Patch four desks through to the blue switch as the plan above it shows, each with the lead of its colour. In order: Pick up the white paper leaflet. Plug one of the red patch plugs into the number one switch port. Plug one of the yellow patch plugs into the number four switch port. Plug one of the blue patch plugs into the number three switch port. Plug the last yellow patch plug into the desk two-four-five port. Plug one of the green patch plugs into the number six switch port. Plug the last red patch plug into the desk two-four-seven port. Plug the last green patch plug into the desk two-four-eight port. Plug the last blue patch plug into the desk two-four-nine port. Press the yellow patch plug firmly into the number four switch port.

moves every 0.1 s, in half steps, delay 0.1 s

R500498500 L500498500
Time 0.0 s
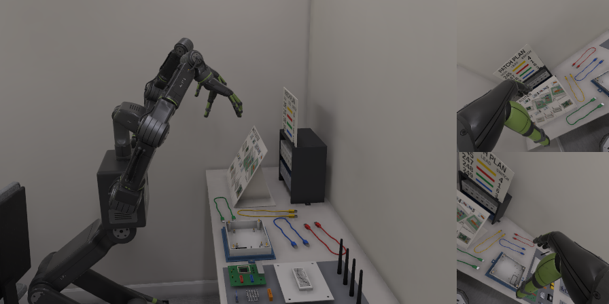C518 R494603669500600500599500511096t515488623i521606624m504606625r487607622l472604602e439603615 L481600746501600500401501489096t515512623i521394624m504394625r487393622l472396602e417605781

R500494500 L500494500
R500482498e500484500 L498482498e500482500
R498466498e500466498 L498466498e498466502
R498452500e500456502 L498452498e500456498
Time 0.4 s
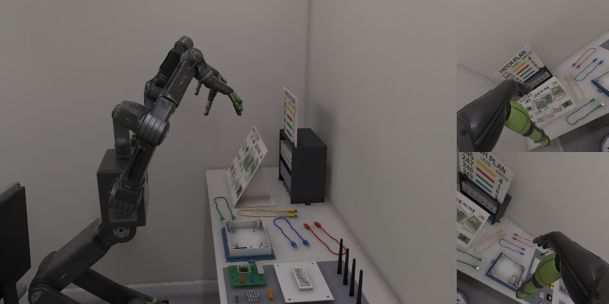C518 R494599669500600500599500511096t515488623i521606624m504606625r487607622l472604602e438599616 L481595746501600500401500489096t515512623i521394624m504394625r487393622l472396602e417601781

R498448500e499456508 L500448500e503456493
R500452500e499458506 L500450500e501456494
R500456498e500460500 L500456498e500458498
R500460498e500460498 L498460498e500460502
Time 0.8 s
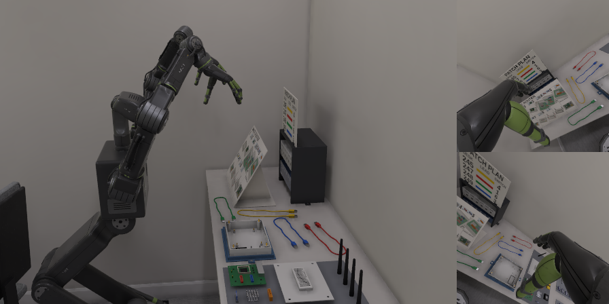C518 R494589669500600500599500511096t515488623i521606624m504606625r487607622l472604602e438590617 L481585746500600500401500489096t515512623i521394624m504394625r487393622l472396602e418591780

R500462498e500460498 L498462500e501462504
R498462498e499462496 L500462500e499462504
R498468500e500462490 L500468500e497462509
Re500478490 L498484498e498478510
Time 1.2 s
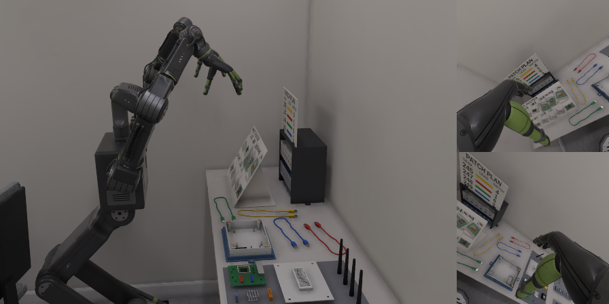C518 R494581669500600500599500511096t515488623i521606624m504606625r487607622l472604602e438584617 L481578746500600500401500489096t515512623i521394624m504394625r487393622l472396602e418585780

hold
hold
hold
hold
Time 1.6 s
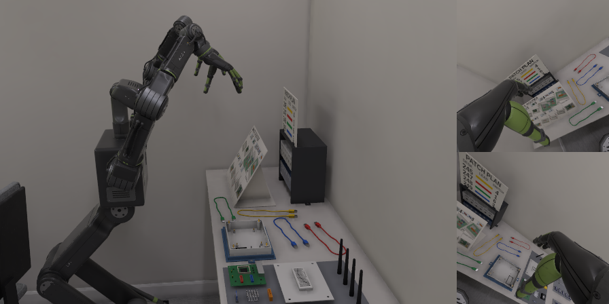C518 R494581669500600500599500511096t515488623i521606624m504606625r487607622l472604602e439581615 L481577746500600500401500489096t515512623i521394624m504394625r487393622l472396602e417582782

hold
B504503507
B511508520
B519515535
B526521548
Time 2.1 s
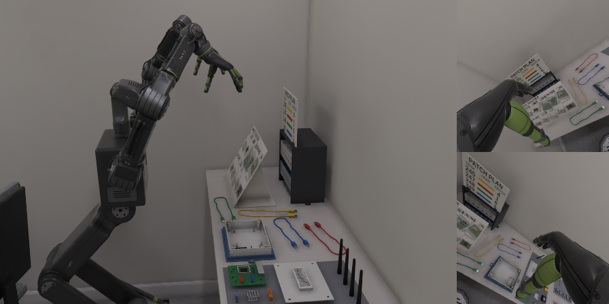C518 R495580672500600500599500514096t515488623i521606624m504606625r487607622l472604602e442581618 L480577749501600500401501487096t515512623i521394624m504394625r487393622l472396602e417582784

B532525558
B536529566
R500498502 B538531570
B538531571
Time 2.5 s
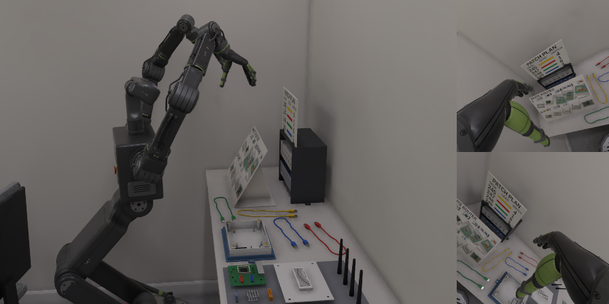C518 R510581704500600500595500530096t515488623i521606624m504606625r487607622l472604602e465581641 L482577777500600500405500470096t515512623i521394624m504394625r487393622l472396602e412583799

B536530569
B533527562
B529523553
B523518541
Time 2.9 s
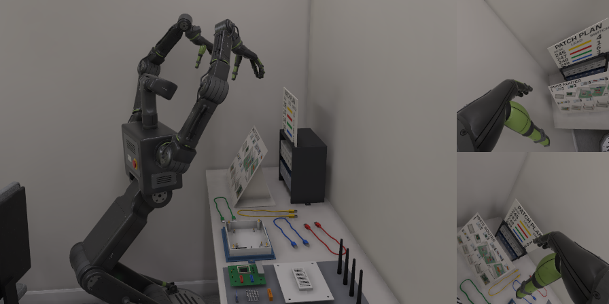C518 R518581744500600500587500549096t515488623i521606624m504606625r487607622l472604602e488581672 L476577810500600500413500451096t515512623i521394624m504394625r487393622l472396602e403582817

B515512528
B507505513
hold
hold
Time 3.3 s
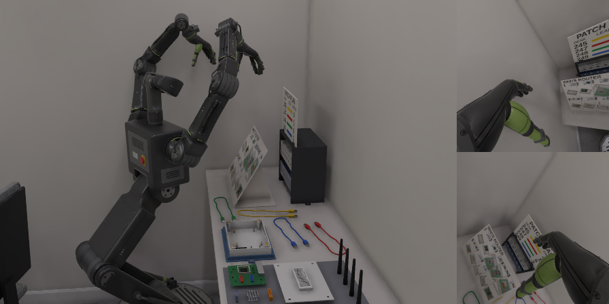C518 R519581762500600499582500557096t515488623i521606624m504606625r487607622l472604602e496581687 L471577824501600500418500443096t515512623i521394624m504394625r487393622l472396602e398582824

hold
hold
hold
hold
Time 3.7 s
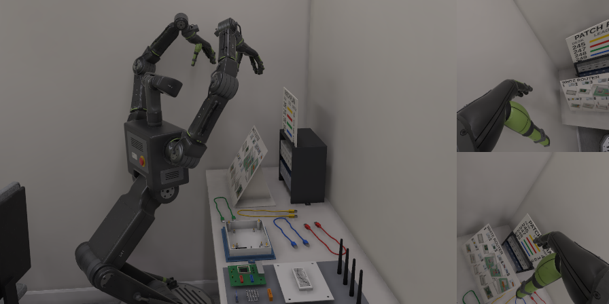C518 R519581760500600500582500557096t515488623i521606624m504606625r487607622l472604602e496581688 L471577822500600500418500443096t515512623i521394624m504394625r487393622l472396602e398582824

hold
hold
R504510499498502502500t500503501i500497501m500496500r500497500l500498501
R509528509497506505500t500512501i500488501m500488500r500488500l500491505
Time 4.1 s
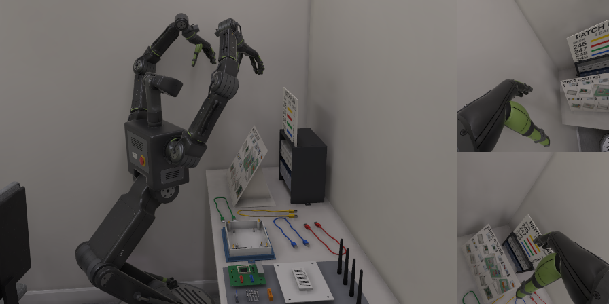C518 R519581761500600500582500557096t515488623i521606624m504606625r487607622l472604602e496581688 L471577823500600500418500443096t515512623i521394624m504394625r487393622l472396602e398582824

R521550519493512509500m500488500r500488500l500492504
R528566526492516513500t500512500i500489500m500488500r500489500l501493503
R533578529492518517500t500511500i500489500m500488500r500488500l501489503
R533584531492520517500t500513500i500488500m500488500r500488500l500487502e526518526
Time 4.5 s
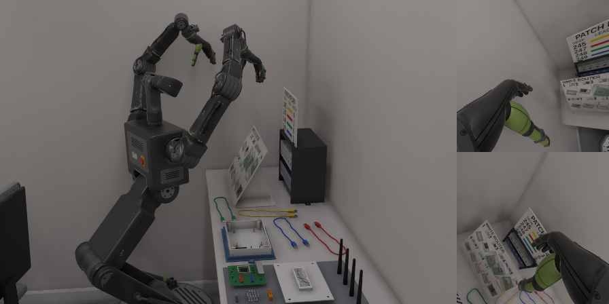C518 R523591765493600496586508550077t515501624i521593625m504593625r488594622l473594607e500583690 L471577823500600500418500443096t515512623i521394624m504394625r487393622l472396602e398582824

R533584529491520518500t500513500i500489500m500488500r500488500l499489500e525520531
R533584529492520517500t500501500i500501500m500499500r500494500l499497499e527524534
R533584529494520517500t501510499i500495499m500497499r500495500l500498499e531528534
R533584529494520517500t500503500i500495500m500495500r500496500l500498500e532530536
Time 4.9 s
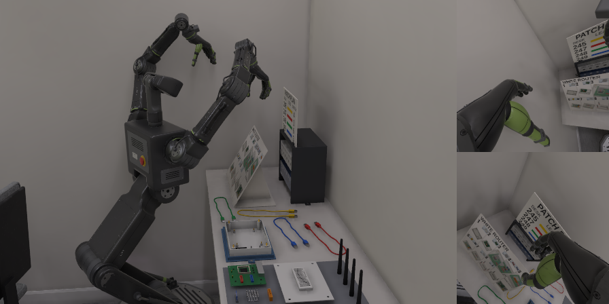C518 R531612772477597492591525534054t515513625i521582626m504581625r488579622l472580609e508590699 L471577823500600500418500443096t515512623i521394624m504394625r487393622l472396602e398582824

R534584527495520519500t500504500i500495500m500495500e530534538
R534584527495520519500t500503500i500498500m500499500e530538538
R532582528497518519500t501519496i500491498m500497499e530540538
R530582526496518517500t499500500i500499500m500499500e528542536
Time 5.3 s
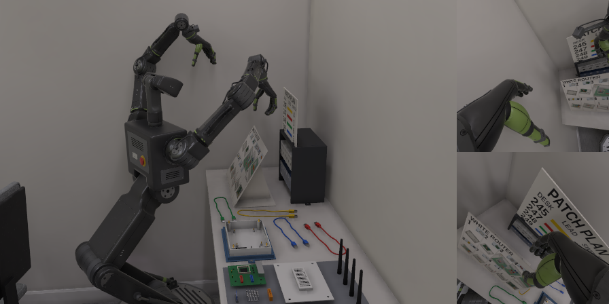C518 R537629778463593492590538520043t515518624i521576625m504576625r488576622l472578609e513596705 L471577823500600500418500443096t515512623i521394624m504394625r487393622l472396602e398582824

R525580520498516514500t499495501e525542529
R518572515500512510500e521536517
R509554507e515524508
R502532502500502502500e510514500
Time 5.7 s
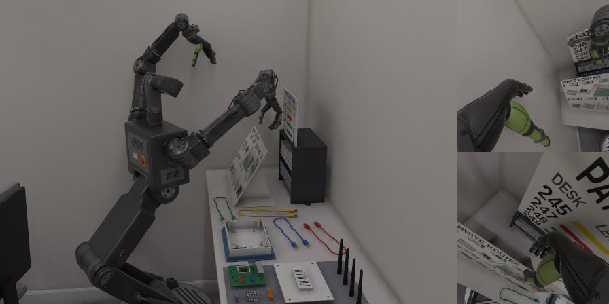C518 R543646783452588495587548509040t515520624i521575625m504575625r488576622l472578609e518604711 L471577823500600500418500443096t515512623i521394624m504394625r487393622l472396602e398582824

R500512498
hold
hold
hold
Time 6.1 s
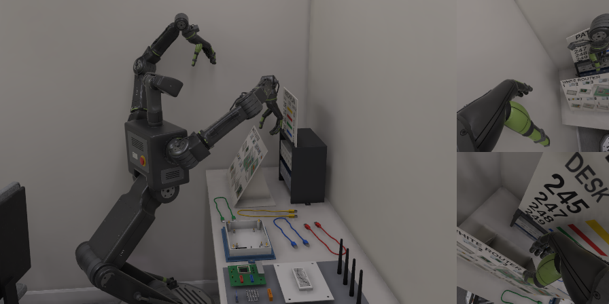C518 R543651784451587495587549508041t514519625i521575625m504575625r488576622l472578609e520606711 L471577823500600500418500443096t515512623i521394624m504394625r487393622l472396602e398582824

hold
hold
R497496496
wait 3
R495504497
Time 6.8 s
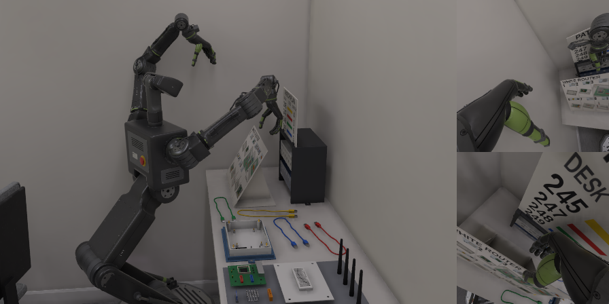C518 R543650784451587495587549508041t514519625i521575625m504575625r488576622l472578609e520606711 L471577823500600500418500443096t515512623i521394624m504394625r487393622l472396602e398582824

R491512497
R486522498
R481530497
R479534497
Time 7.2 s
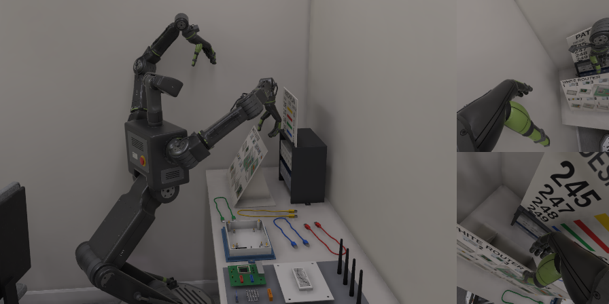C518 R541654784451587495587549508041t514519625i521575625m504575625r488576622l472578609e520606710 L471577823500600500418500443096t515512623i521394624m504394625r487393622l472396602e398582824

R477536497500502500500
R477534497
R481532497e503502493
R486524498
